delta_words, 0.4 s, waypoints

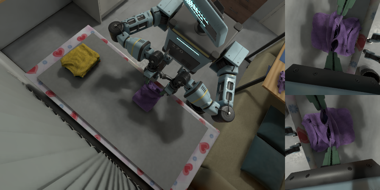R 186 970 393, -8 93 -35, -58 -33 -74, 2. L 287 970 316, -34 93 -15, 59 34 73, 3. Base. Camera 1086, 15 95 29, 99 -16 0

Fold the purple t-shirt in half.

R right 15 down 35 away 19 tipnear 4 tipleft 3 close 2 L right 15 down 35 away 19 tipnear 3 tipleft 3 close 3 B500500500
